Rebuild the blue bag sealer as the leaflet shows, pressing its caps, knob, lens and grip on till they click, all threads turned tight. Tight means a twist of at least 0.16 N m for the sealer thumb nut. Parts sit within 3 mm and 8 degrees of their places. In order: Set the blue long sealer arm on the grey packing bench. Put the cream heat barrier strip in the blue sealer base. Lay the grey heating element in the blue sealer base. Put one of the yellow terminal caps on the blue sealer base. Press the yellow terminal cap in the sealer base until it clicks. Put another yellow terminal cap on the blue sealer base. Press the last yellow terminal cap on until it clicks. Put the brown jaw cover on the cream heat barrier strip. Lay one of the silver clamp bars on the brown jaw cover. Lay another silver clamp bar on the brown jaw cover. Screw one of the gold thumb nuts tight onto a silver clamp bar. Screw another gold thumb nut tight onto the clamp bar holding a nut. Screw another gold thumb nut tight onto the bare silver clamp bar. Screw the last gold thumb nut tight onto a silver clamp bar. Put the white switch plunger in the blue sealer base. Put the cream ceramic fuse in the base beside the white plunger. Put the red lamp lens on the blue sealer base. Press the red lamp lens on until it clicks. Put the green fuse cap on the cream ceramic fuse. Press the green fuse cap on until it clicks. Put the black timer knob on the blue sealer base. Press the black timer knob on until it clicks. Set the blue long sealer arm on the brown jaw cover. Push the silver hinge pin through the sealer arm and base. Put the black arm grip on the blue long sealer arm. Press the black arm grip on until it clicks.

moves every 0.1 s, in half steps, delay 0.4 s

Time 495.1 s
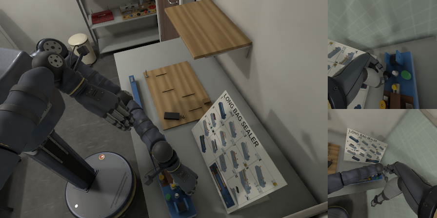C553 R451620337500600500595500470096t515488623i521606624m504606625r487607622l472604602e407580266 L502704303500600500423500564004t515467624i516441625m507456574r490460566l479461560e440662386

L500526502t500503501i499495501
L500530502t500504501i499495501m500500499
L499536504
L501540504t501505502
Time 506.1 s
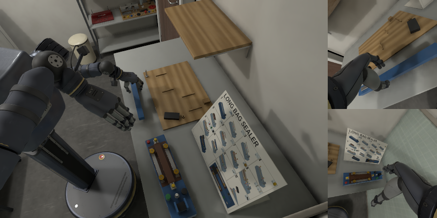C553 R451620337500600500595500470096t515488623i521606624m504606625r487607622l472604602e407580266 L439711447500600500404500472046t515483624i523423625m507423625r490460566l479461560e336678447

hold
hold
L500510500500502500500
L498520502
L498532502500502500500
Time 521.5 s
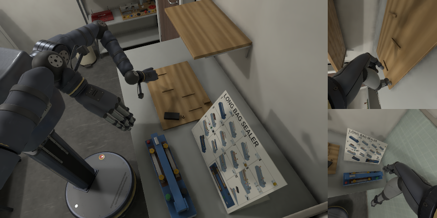C553 R451620337500600500595500470096t515488623i521606624m504606625r487607622l472604602e407580266 L460712471480575563405500469019t515477624i515430625m506456575r490459566l479461559e403632488

L495508513
L497504503
hold
hold
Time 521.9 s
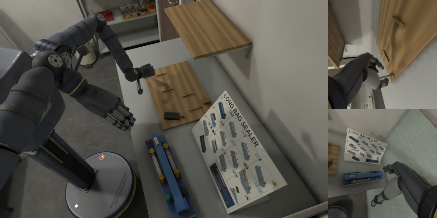C553 R451620337500600500595500470096t515488623i521606624m504606625r487607622l472604602e407580266 L455716483476571566406500466019t515477624i515430625m506456575r490459566l479461559e403627489

hold
hold
Le489510502
Le483516503
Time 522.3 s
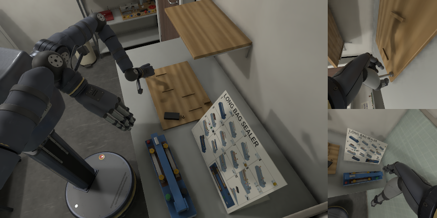C553 R451620337500600500595500470096t515488623i521606624m504606625r487607622l472604602e407580266 L455717484476571566406500466019t515477624i515430625m506456575r490459566l479461559e403627489

Le475524503
Le467532503
Le459540501
Le453548498
Le446558493
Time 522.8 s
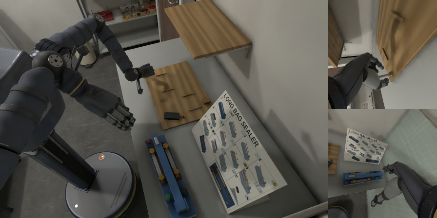C553 R451620337500600500595500470096t515488623i521606624m504606625r487607622l472604602e407580266 L455717484476571566406500466019t515477624i515430625m506456575r490459566l479461559e400630490

Le441566487
Le441572479
Le443572471
Le446572464
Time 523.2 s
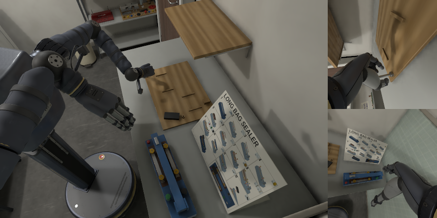C553 R451620337500600500595500470096t515488623i521606624m504606625r487607622l472604602e407580266 L455717484476571566406500466019t515477624i515430625m506456575r490459566l479461559e390640489

Le450574458
Le455574452
Le459570444
Le464568439
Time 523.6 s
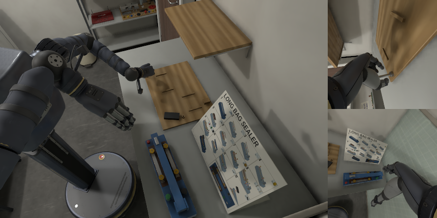C553 R451620337500600500595500470096t515488623i521606624m504606625r487607622l472604602e407580266 L454716484476571566406500466019t515477624i515430625m506456575r490459566l479461559e377655484

Le473556445
hold
L500498500
hold
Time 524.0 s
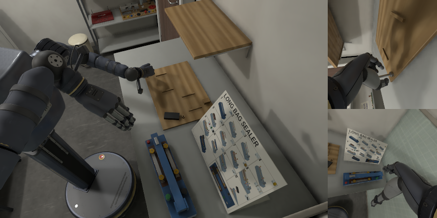C553 R451620337500600500595500470096t515488623i521606624m504606625r487607622l472604602e407580266 L454717484476571566406500466019t515477624i515430625m506456575r490459566l479461559e368670472

hold
hold
hold
hold
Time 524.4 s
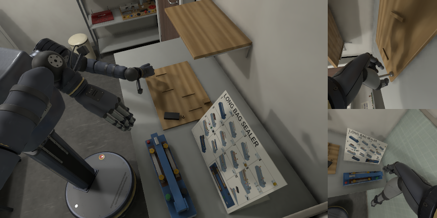C553 R451620337500600500595500470096t515488623i521606624m504606625r487607622l472604602e407580266 L454716484476571566406500466019t515477624i515430625m506456575r490459566l479461559e367674469

hold
L499508506502500500500
L497520512
L494532517
L493536521
L494530517
